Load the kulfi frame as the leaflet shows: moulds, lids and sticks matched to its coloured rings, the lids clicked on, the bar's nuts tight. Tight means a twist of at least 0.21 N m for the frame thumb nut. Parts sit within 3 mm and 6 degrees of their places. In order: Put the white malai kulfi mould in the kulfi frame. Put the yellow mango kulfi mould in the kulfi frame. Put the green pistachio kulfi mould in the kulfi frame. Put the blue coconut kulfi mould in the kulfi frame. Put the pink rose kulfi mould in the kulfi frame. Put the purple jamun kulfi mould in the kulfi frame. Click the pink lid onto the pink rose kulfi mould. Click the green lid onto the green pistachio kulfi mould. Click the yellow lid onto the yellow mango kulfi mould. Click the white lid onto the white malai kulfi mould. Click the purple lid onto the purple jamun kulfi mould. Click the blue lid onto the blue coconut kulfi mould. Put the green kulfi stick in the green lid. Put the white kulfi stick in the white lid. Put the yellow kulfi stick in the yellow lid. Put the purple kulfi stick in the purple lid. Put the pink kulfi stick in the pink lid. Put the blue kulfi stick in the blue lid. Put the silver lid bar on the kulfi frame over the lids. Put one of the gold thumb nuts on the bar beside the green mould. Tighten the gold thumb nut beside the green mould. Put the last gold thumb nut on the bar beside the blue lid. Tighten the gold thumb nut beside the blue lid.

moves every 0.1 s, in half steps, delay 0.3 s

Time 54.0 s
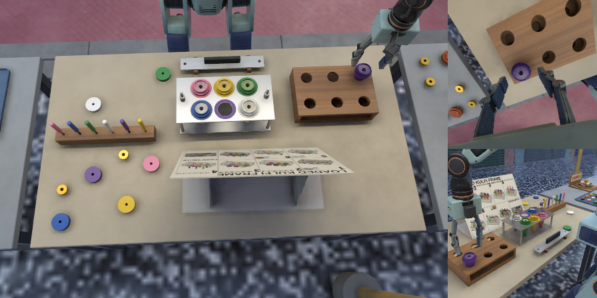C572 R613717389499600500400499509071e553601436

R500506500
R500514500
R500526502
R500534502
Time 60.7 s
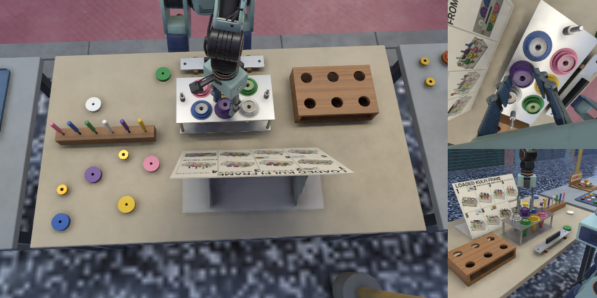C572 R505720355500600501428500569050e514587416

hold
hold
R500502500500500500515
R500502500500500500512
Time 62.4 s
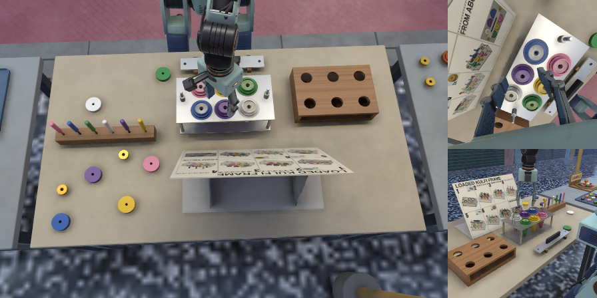C572 R500712352500600500428500569069e511584419

R417526446
R415526445
R415526447
R415526447498502500500
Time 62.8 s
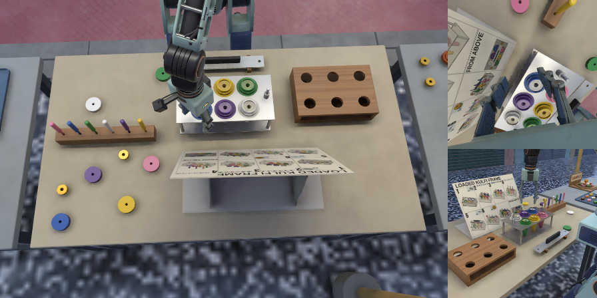C572 R483717341500600501428500569069e505591408

R417526446
R417528446
R424534452
R447544466
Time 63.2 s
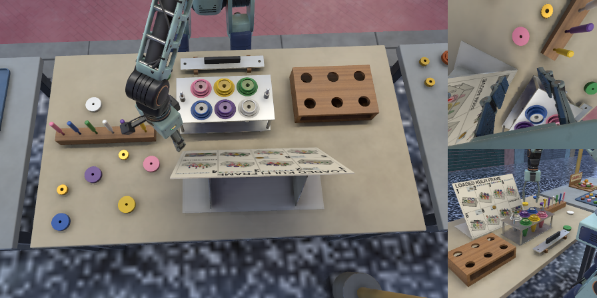C572 R464723330501600501428500570069e495601397

R470552478
R487546489
R496534496
R500516500
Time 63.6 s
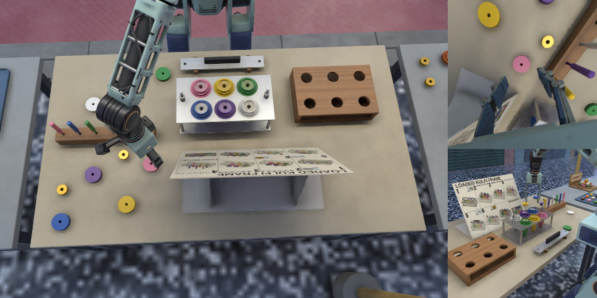C572 R450731321501600501428500570069e485614388

hold
hold
hold
hold
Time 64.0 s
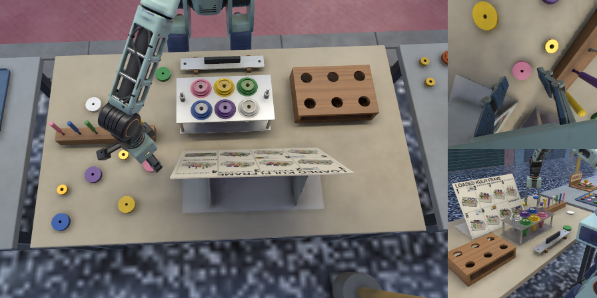C572 R449737320500600500428500570069e483619385

R500508500
R500518500
R500528498e505518492
R498534498
R500536500
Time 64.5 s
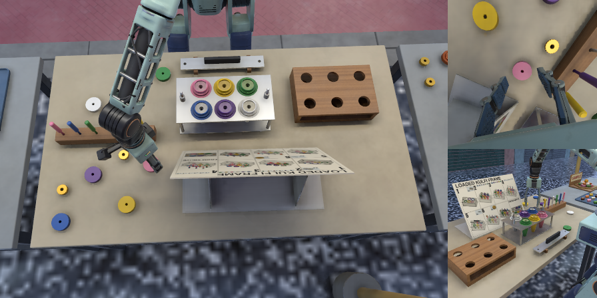C572 R449738320500600500428500570069e483619385

R498528498498500500500
R500520500
R500512500
R500506500
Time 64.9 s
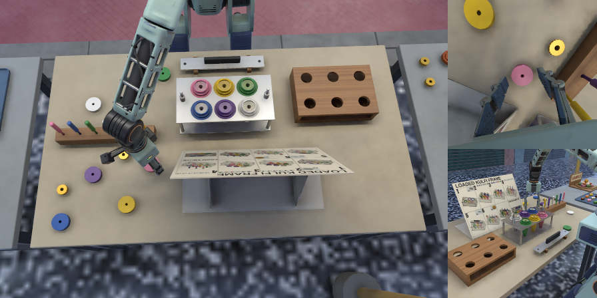C572 R449746320501600500428500570069e483624383

hold
R500500500500500500472
hold
hold
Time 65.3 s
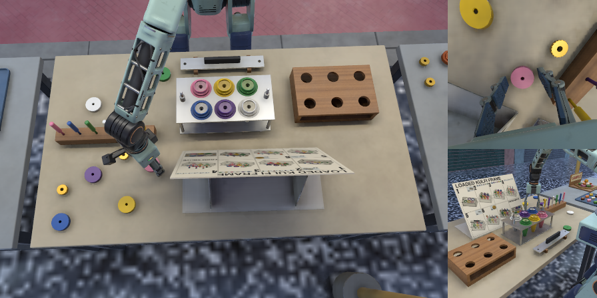C572 R449748320500600500428500570069e482625382

hold
hold
hold
hold
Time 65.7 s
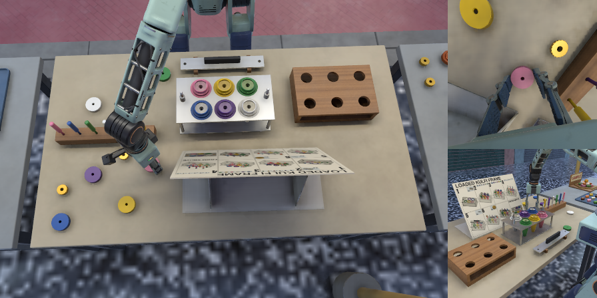C572 R449748320500600500428500570049e482625382

hold
R500488500
R502472502
R513448511
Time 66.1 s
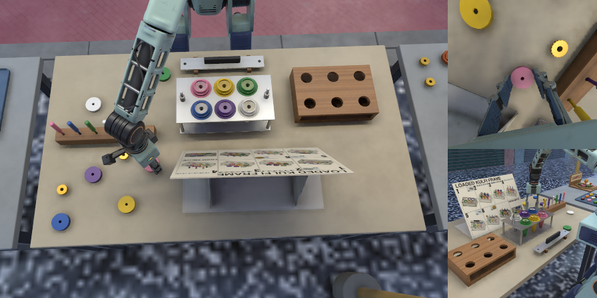C572 R449748320500600500428500570048e482625382

R526434524
R543426537
R556426548502498500500
R562428551
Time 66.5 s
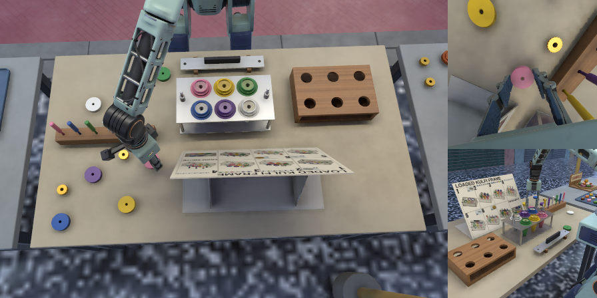C572 R451740321500600499428501570048e484620384

R565430555502498500500
R561436563504498500500
R556444572504498500500
R549454582502498500500
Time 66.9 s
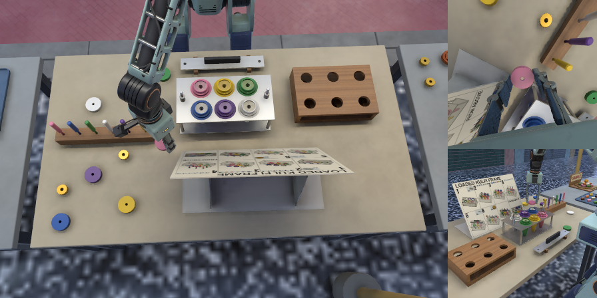C572 R463724331500600499428501569048e492603395

R543464593502498500500
R542470597
R542472595504498500500
R535486582
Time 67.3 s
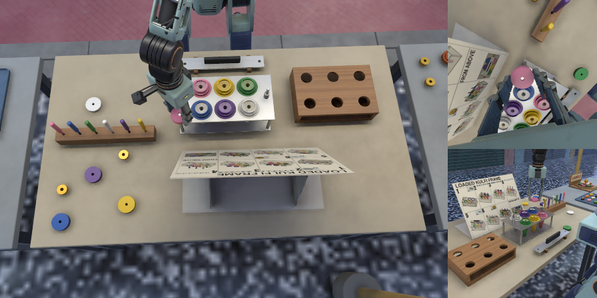C572 R474712348500600499427501568048e499588410

R527500562502498500500
R515512535
R505516514
R500512502
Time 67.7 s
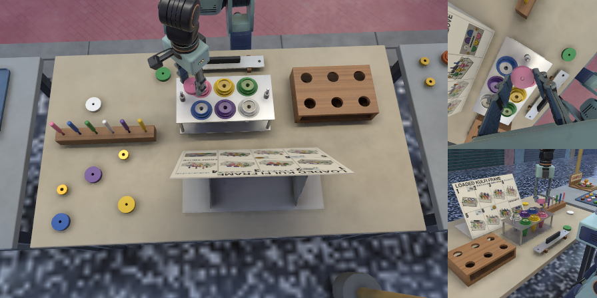C572 R483708367500600499426500567048e500577427

R500504500
hold
hold
R504510504
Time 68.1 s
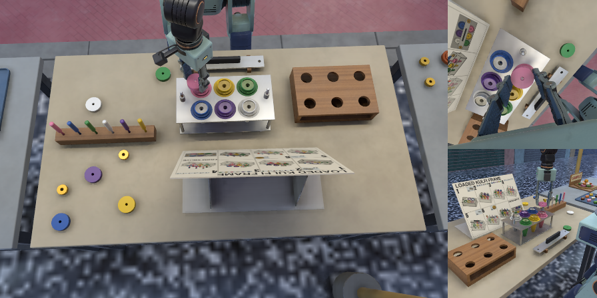C572 R484710369500600500426500567048e501577429

R509518509
R511528513
R511534513e513510485
R507534509
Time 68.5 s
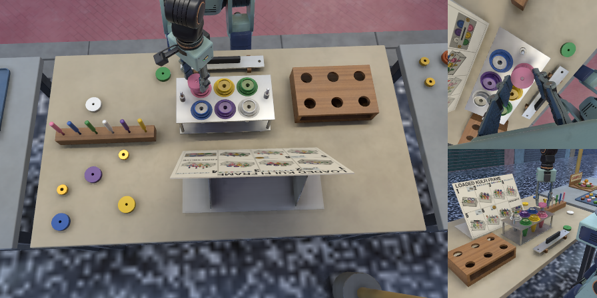C572 R485712370500600500426500567048e501577429

R504528504
R500524500
R500524500
R500518500
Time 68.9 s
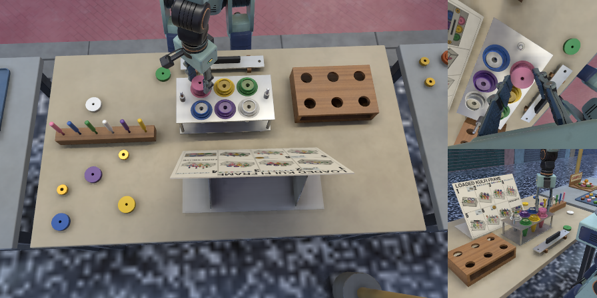C572 R486719372500600500426500567048e503579425

R500512500
R500512498
hold
hold
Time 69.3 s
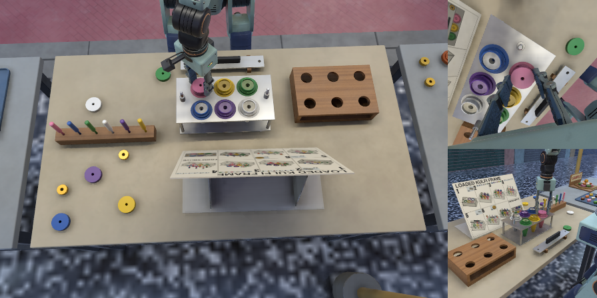C572 R487722373500600500426501567048e503581422

R500512498500500500515
R500512498500500500512
hold
hold
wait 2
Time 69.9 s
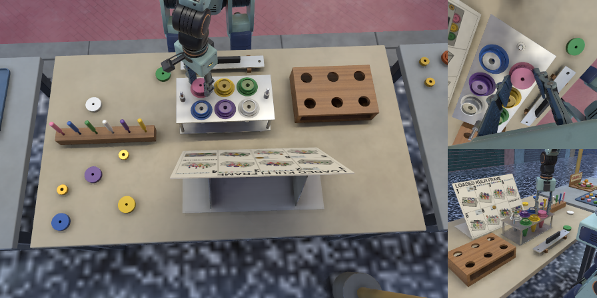C572 R487724372500600500426500567060e503582421

hold
hold
R500486500
R500470502500498500500
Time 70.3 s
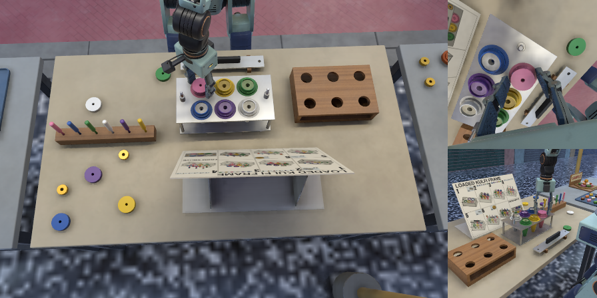C572 R487724372500600500426500567061e503581421

R497454508500494500500
R491448519500486500508
R485470543500468500500
R475502568500452500500
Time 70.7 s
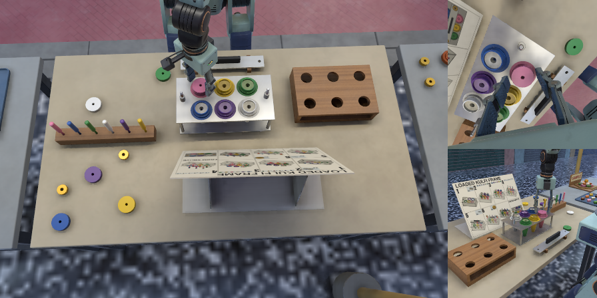C572 R487719373500600499425500566061e503580424

R466526575500442500500
R460538571502436500500
R448546554502436502500
R439550535500440502500
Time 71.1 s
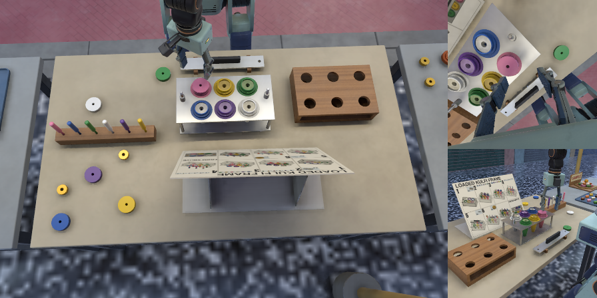C572 R482715384501600499410501543069e498574434

R432552523500442500500
R431550518500442500500
R433548515500444500500
R437546513500448502500
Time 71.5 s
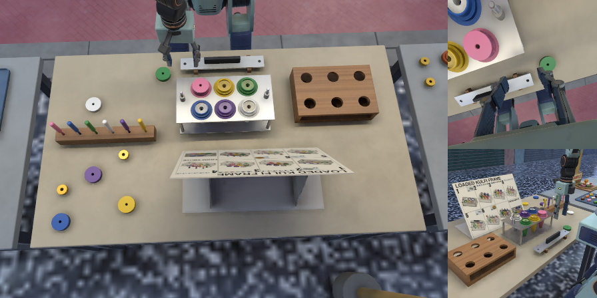C572 R470725394500600500400500497069e489575431

R451534510498462502500
R468520507498476500500
R486508503500488500500
hold
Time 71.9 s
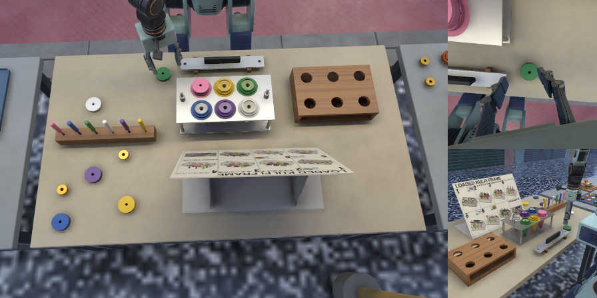C572 R456736398500600500409500458069e474581422

R500500500500500502500
hold
hold
R500508500
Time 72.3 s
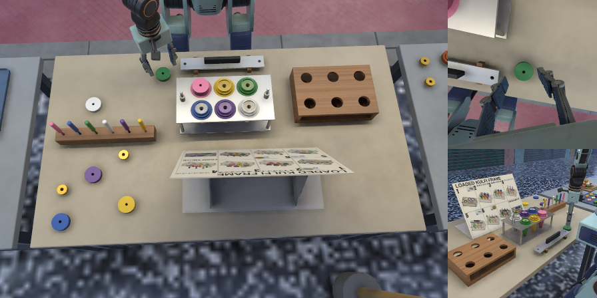C572 R454737398501600500413501451069e468583421

R498518500
R496528498
R496534498
R498532498
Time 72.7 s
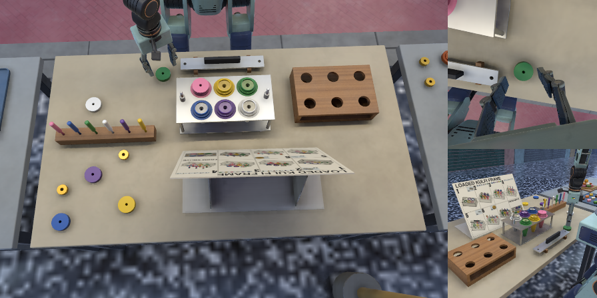C572 R453739399500600500413500451069e468584420

R500528500
R500518500
R500512500
hold
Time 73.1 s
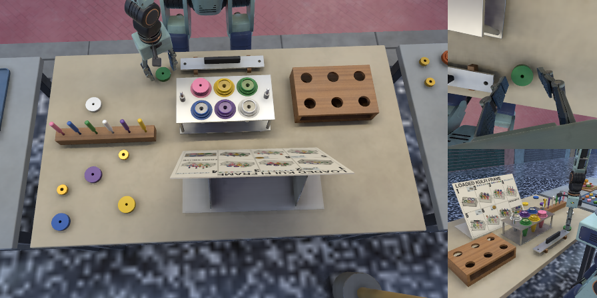C572 R453746398500600500413500451069e464589415

hold
R500500500500500500472
hold
hold
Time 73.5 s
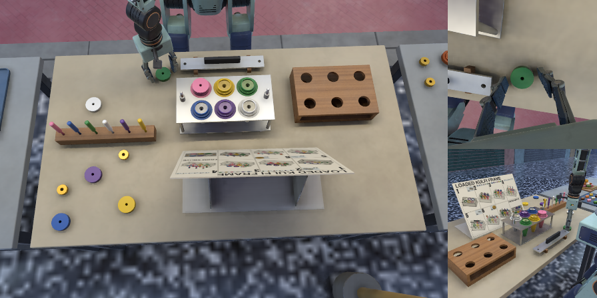C572 R453748398500600500413500451069e462591413

hold
hold
hold
hold
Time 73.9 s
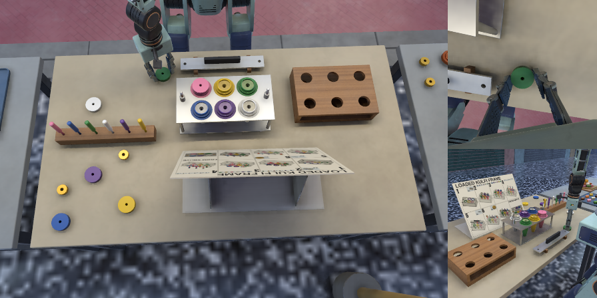C572 R453748398500600500413500451049e462591413

hold
R500488500
R504474500
R520458498500498500500
R540448497500496500500
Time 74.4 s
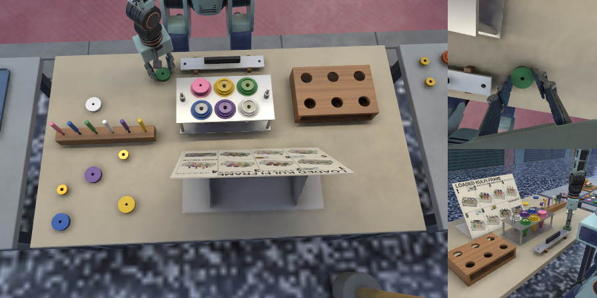C572 R453748398500600500413500451048e462590414

R566448493500492500500
R586456491502490500500
R597460488502488500500
R599460488500488500500
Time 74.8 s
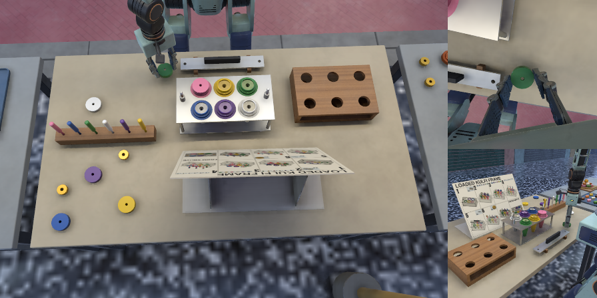C572 R459738397500600499414500449048e474582421

R599460488500488498500
R597462488500488498500
R595460486500488498500
R593462485500488498500
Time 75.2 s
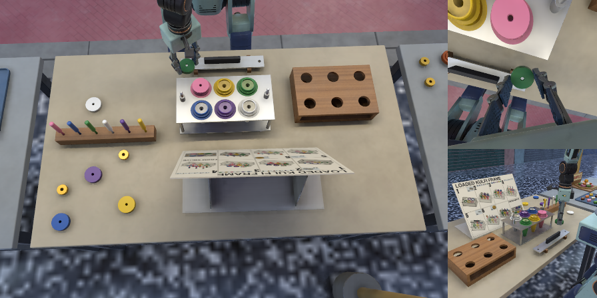C572 R480729395499600499418499442048e490576429

R582468475502490498500
R570472466502490498500e527500506
R559476457500492498500
R553480456500492498500
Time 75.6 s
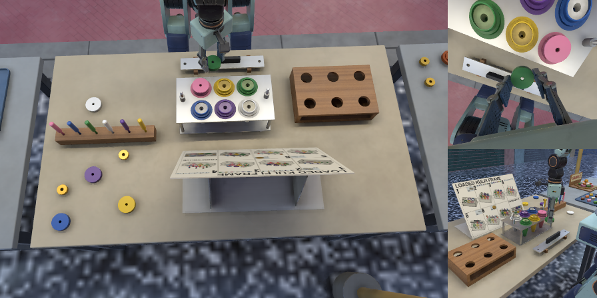C572 R501720392499600500424499435048e498574436

R549480454500492500500
R546480452500492500500
R547482456500492500500
R543482458498494498500
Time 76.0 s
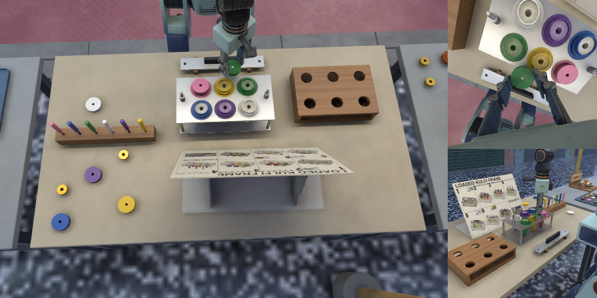C572 R512716384500600500428500431048e502574435

R532486469498496498500
R521492480
R509498491500498500500
hold
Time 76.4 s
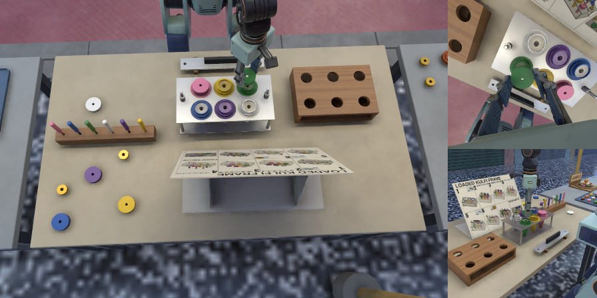C572 R522711374500600500432500427048e506576432

hold
hold
hold
R496508504
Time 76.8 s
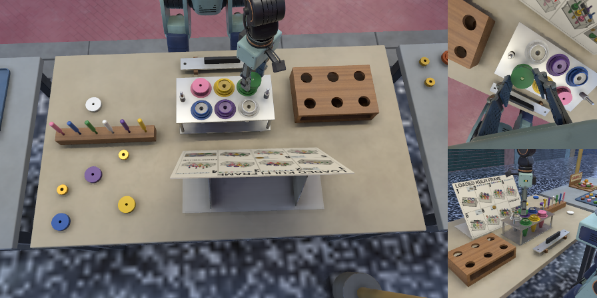C572 R525710371500600500433500426048e507577430

R493518509
R489528513
R489534513
R493532509
R498526502
